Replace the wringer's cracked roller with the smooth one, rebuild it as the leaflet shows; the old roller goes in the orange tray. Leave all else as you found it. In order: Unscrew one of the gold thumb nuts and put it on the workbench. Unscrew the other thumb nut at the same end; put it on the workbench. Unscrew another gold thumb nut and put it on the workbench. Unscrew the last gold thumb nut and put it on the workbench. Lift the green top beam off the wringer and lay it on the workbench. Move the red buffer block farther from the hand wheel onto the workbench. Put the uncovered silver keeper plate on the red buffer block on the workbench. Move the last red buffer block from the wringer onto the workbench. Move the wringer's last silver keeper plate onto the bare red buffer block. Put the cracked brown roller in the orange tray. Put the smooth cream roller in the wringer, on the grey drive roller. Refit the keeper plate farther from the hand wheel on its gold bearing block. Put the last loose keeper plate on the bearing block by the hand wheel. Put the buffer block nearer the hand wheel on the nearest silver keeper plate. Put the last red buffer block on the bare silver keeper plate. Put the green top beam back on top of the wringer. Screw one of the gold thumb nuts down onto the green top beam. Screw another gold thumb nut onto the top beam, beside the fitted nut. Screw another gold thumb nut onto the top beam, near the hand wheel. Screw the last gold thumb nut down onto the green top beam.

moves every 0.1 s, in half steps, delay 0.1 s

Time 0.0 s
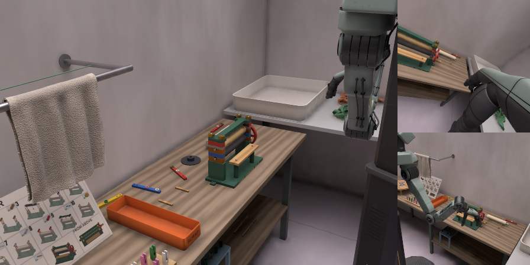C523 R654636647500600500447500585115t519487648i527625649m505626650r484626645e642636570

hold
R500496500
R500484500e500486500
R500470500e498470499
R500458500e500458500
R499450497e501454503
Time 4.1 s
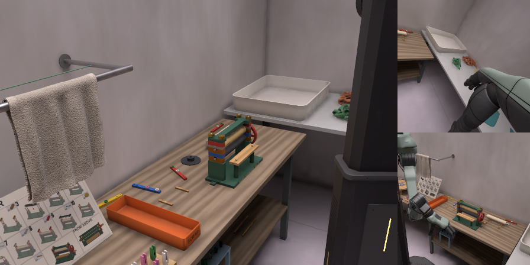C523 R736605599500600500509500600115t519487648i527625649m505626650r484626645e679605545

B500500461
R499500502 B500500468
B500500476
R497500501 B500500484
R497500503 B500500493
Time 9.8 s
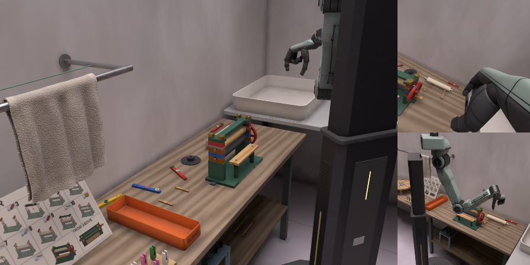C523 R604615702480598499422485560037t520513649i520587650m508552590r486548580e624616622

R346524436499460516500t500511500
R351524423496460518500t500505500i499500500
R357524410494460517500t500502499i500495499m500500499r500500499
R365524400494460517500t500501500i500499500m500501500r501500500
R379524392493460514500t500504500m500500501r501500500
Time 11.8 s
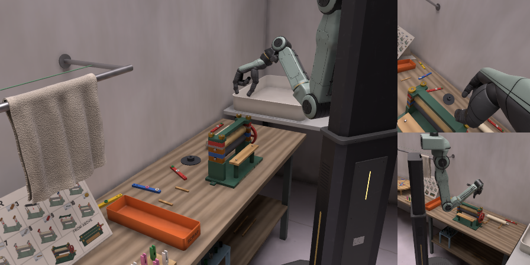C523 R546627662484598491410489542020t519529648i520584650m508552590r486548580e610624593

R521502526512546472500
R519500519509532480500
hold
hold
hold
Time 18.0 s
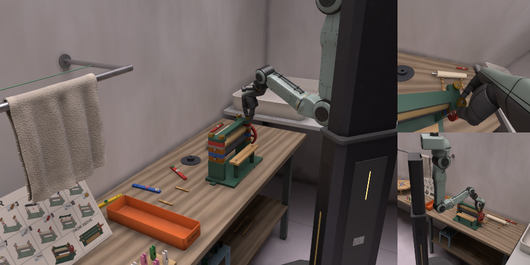C523 R554662674500600500472500596011t517536648i521579650m508554575r486552567e617625579

Rt500497499i500503499
Rt501491500i499506500m500499506r500498505
Rt502492501i499507500m500499507r501497508
Rt502496502i499503501m500500507r501497508
R500500500500510500500m500500507r500499507
R500500500500532500500i500498500m500500503
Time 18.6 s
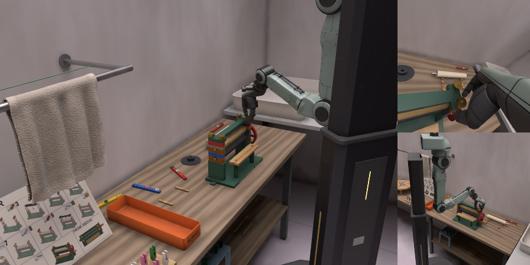C523 R554662674500600500473500596023t519528648i520586650m508553583r487548576e617625579

R498500499500550500500i500498500m500500503
R499498491500540500500m500500503r500500501
R498494482500518500500r500500501
R486496474
R468498470m500500501
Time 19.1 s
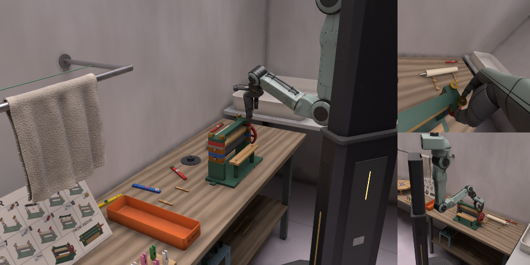C523 R553661672500600500502500600023t519528649i519588651m508553589r486548579e616625581

R473500461i501492499
R497502453i501488499
R528502461i500487499
R553500480i499491499
R552498509i499497499
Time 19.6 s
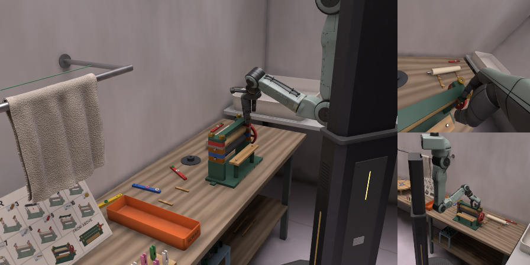C523 R551661663500600500501500600020t519528649i521581650m508553589r486548580e619625578

R534500537i499502500
R500502544i499505501
R467502535
R449500512
R441500486i500498499
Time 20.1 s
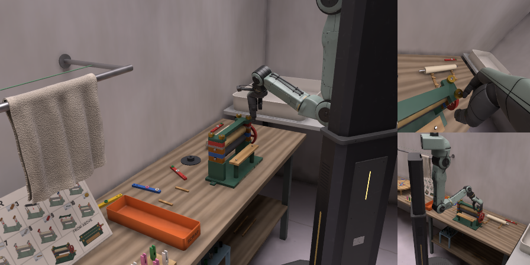C523 R556661671500600500502500600023t519529649i519589651m508553589r486548580e616625581

R464500464i501492498
R496500450i502489498
R530500457i501488498
R554500478i500491499
R552500509
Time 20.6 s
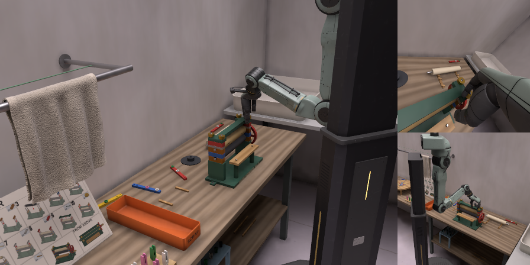C523 R551661663500600500501500600020t519528649i521582649m508553589r486548580e619625578

R532500536i499502501
R498502542i499504501
R467502535
R449498514i500503500
R441498488
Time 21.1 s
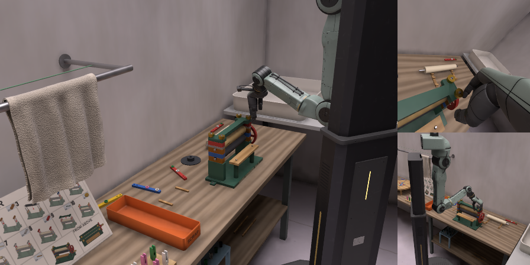C523 R557661670500600500502500600022t519529649i519586651m508553589r486548580e618625579

R462500464i501493499
R494500449i501489499
R528500457i501488499
R554500478i500491499
R552500509i499497499
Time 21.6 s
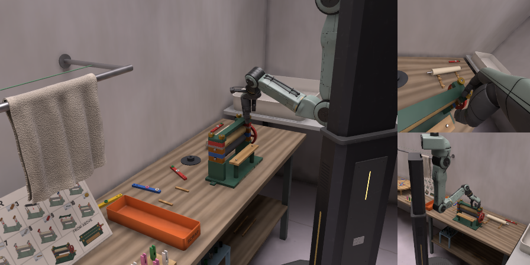C523 R553661663500600500501500600019t519528649i521580650m508553589r486548580e621624576

R533500535i499502500
R498502542i499504501
R467500535
R449498512i499504501
R441498486i500498499
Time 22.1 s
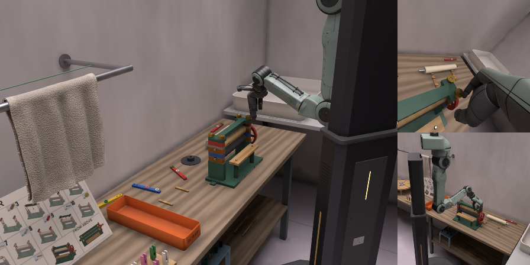C523 R557661670500600500502500600022t519529649i519586651m508553589r486548580e618625579

R462502464i501493499
R492500451i502488498
R528500457i501487498
R554500478i500490498
R552500509
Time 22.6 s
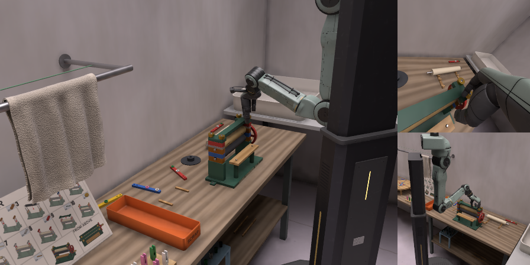C523 R551661663500600500501500600020t519528649i521582649m508553589r486548580e619625578

R533500535i499502501
R498502542i499504501
R467500535i499504501
R449498512i499504501
R439498485
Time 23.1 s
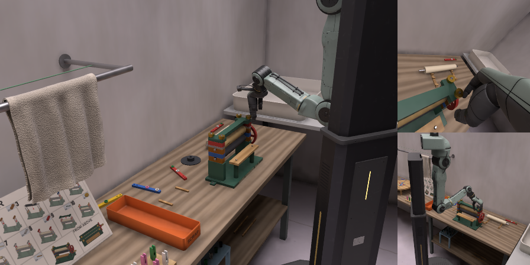C523 R556661671500600500502500600023t519529649i519589651m508553589r486548580e616625581

R462500464i501493499
R494500451i502489499
R528500457i501487498
R554500478i500490498
R554500510
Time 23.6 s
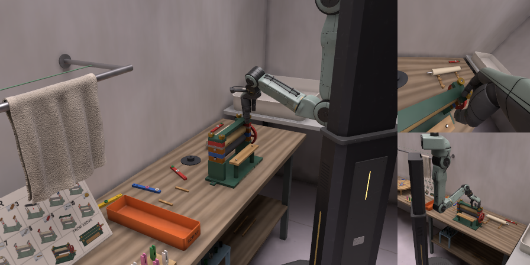C523 R553661663500600500501500600019t519528649i521580649m508553589r486548580e621624577

R533500535i499502500
R499502540i499504501
R467502535
R449498514i499504501
R439498487i500499500
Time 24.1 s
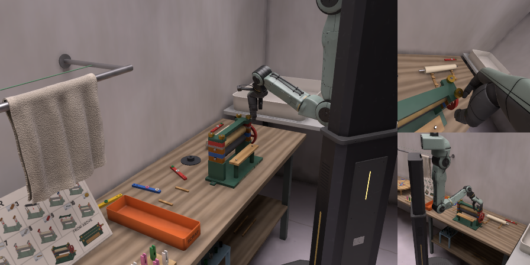C523 R556661671500600500502500600023t519529649i519588651m508553589r486548580e616625581

R462500464i501493499
R494500449i502489499
R528500457i501488499
R555500477i500491499
R554500508i499497499
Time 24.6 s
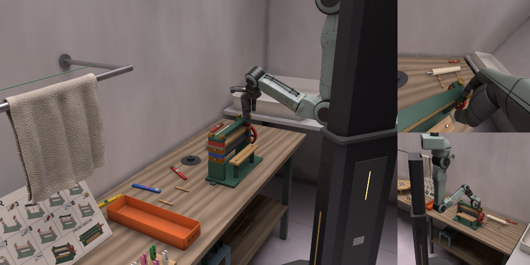C523 R553660663500600500501500600019t519528649i521580650m508553589r486548580e621624577

R532500536i499501500
R498502544i499504500
R467500535
R464498530i499504501
R474500527i500499500
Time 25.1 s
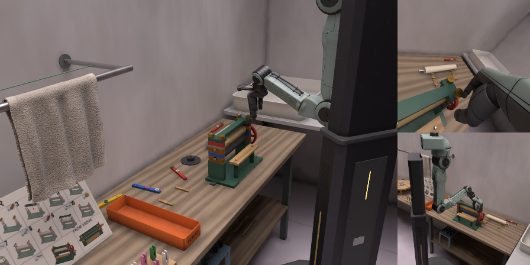C523 R556660671500600500502500600022t519529649i519587650m508553589r486548580e616625581

R490502516i500497500
R498500506
hold
hold
hold
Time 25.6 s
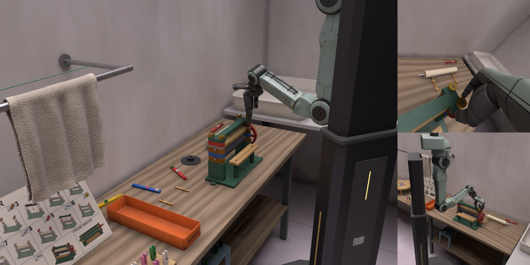C523 R554661674500600500501500600021t519528649i520584650m508553589r486548580e614625583

hold
hold
R498502499
hold
hold
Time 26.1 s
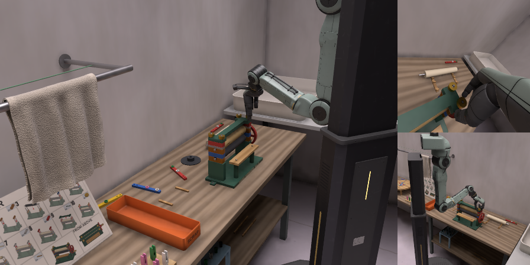C523 R554661674500600500501500600021t519528649i520584650m508553589r486548580e614625582

Rt500501500i500497500
Rt500505500i501494500
Rt500506500i501493500
Rt500506500i501493500
Rt500505500i500498500
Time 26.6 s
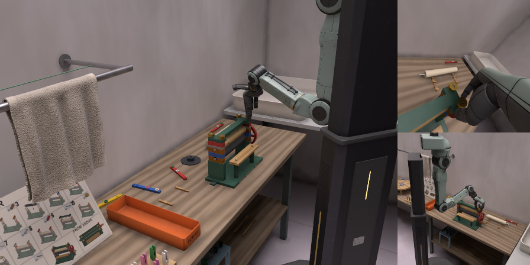C523 R554661674500600500501500600013t520533649i520579651m508553589r486548580e614625582

R500500500t500501499i500495498
Rt500506498i501490497m500500498r500500498
Rt501512496i503484495m500499496r500500496
Rt501515496i503482495
R501498498500482500500m500500496r500500496
R501498498500458500500t501512497i502485496m500500496r500500497
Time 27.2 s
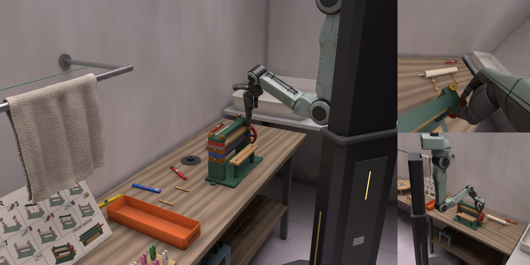C523 R554661674500600500499500600009t519537648i521576650m508552586r486548576e615625582

R501498498500450500500t501514496i502483495m500500496r500500497
R501492498500466500500m500500496r500501497
R501486498m500500496r500501497
Rm500500496r500501497
hold
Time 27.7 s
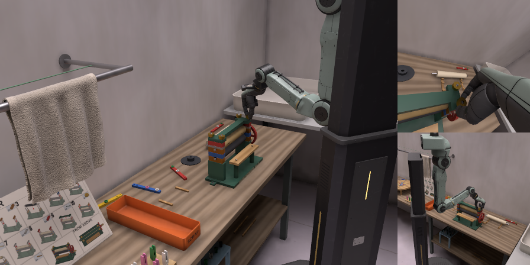C523 R554661674501600500472501596008t520537648i520577650m508553579r486549571e616625580

Rm500501498r500501498
hold
Rt501509497i502487496
R500496500t500503499i500496499m500499500r500500501
R500500500t500499500i500501500m500499501r500499501
R501502498
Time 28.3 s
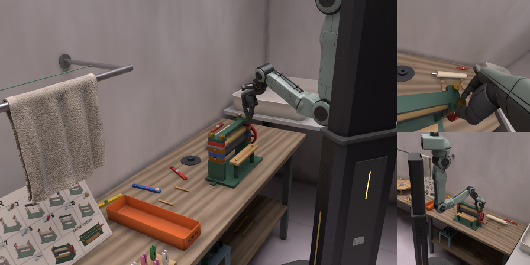C523 R554660674500600500472500596010t520536648i520577650m509553576r486550569e616625580

R501504498500506500500i500501500
R500504500500528500500t500499500i500501500
R500504500500550500500t500496500i499503500
R498500493500544500500t500492500i499506499m500500504r500499503
R500496483500522500500t500494500m500500507r500499507
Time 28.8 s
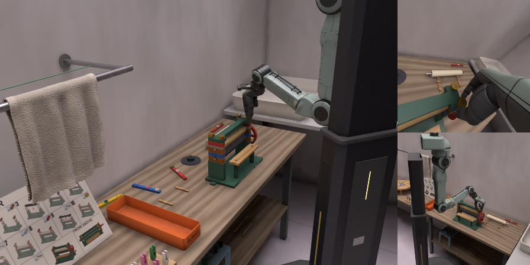C523 R554661674500600500492500600013t519534648i520581651m509553577r486550569e615625581

R490496475t500497500i500502499m500500507r500499507
R470498471m499500507r500500506
R471500462i501494500m499500505r500500504
R492502455i501490499
R521502458i500488499m500500502
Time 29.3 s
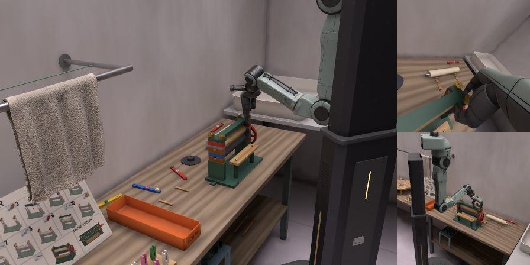C523 R549661667500600500501500600024t519528648i520591651m508552588r486548579e617625581

R548500477i500491499
R553498506
R538500532i499500500
R506502542i499503500
R472502537i499504501
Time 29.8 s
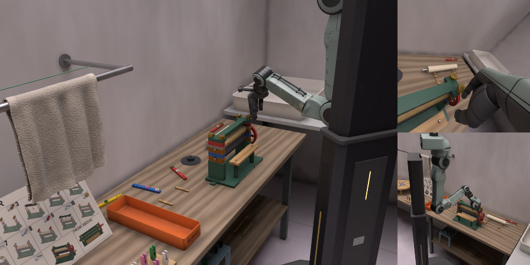C523 R559661667499600500501500600018t519528648i520580649m508552589r486548579e620624577

R453500520
R441500492i500498500
R459502467i501493499
R489500452i501490499
R523498457i500491499
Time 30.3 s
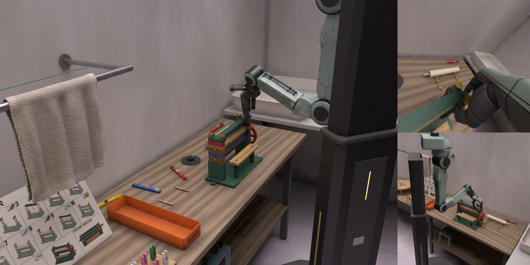C523 R549661668500600500501500600023t519529648i520589651m508552590r486548579e615625582

R550500477i500495499
R551500505
R534502531i500501500
R505502542i499503500
R472502537i499504501
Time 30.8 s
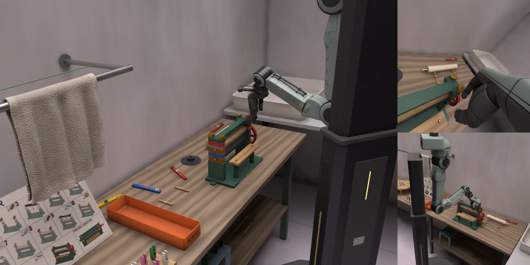C523 R559661667500600500501500600019t519528648i520580649m508552590r486548579e620624577

R464500532i499504501
R471502530i500499500
R487504519
R497500508i500498499
R502498501
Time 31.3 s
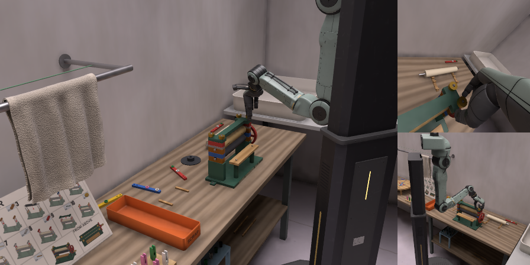C523 R553661674500600499501501600021t519529648i520585650m508552589r486548579e614625583

Ri500499500
hold
Rt500502500i500498500
Rt500506500i501494500
Rt500509500
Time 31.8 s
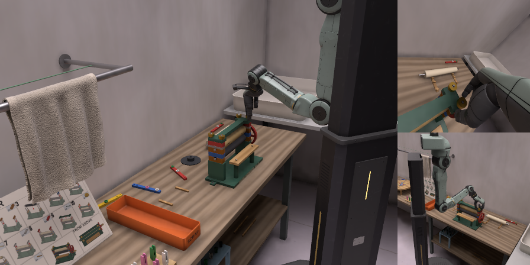C523 R554661674500600500501500600019t519530648i520583650m508552589r486548579e614625583

Rt500503500i500495500
Rt500502500i500495500
Rt500502500i500499500
hold
Rt500501500i500495499
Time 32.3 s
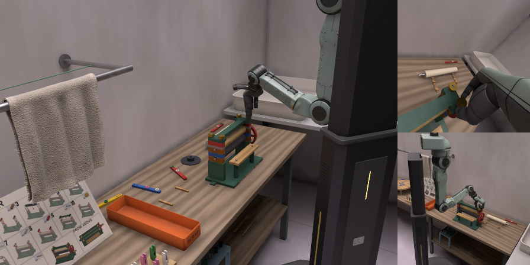C523 R554661674500600500501500600011t519535648i520578651m508552589r486548579e614625583

Rt501507498i502488497m500500497r500500498
Rt501513496i502483495m500500496r500500496
R500500500500486500500t502514496i503482495m500500496
R501500498500462500500t502515496m500500496r500500496
R501498498500448500500m500500496r500500497
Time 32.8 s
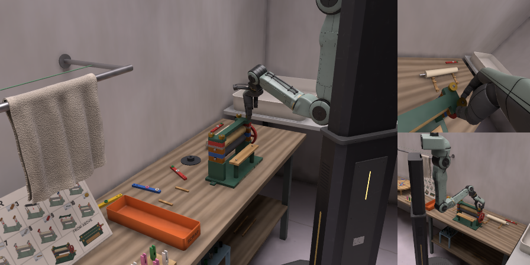C523 R554661674500600500493500600008t519536648i521576650m508552585r486548576e616625581

R501494498502464501500m500500496r500500497
R501488498502486501500m500500496r500501497
hold
Rm500500496r500501497
hold
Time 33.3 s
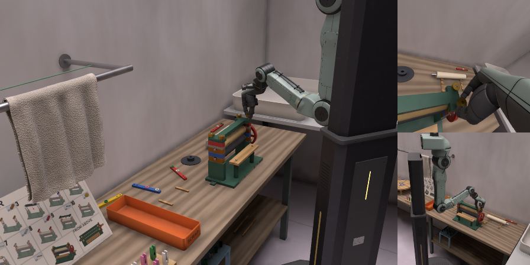C523 R554660674500600501472500596008t519537648i521576650m508552580r486549571e616625580

R500498500m500501498r500501498
R500496500
R500480500m500501499r500502499
R501464498
R509464503
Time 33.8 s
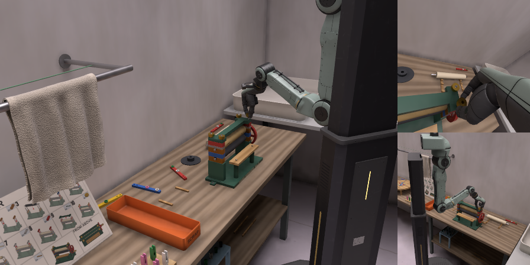C523 R554658674500600501472500596009t519537648i521576650m508553576r486551568e616625580

R523474508
R547492518498502499500
R569514526
R583544531500502500500
R585570529500504500500
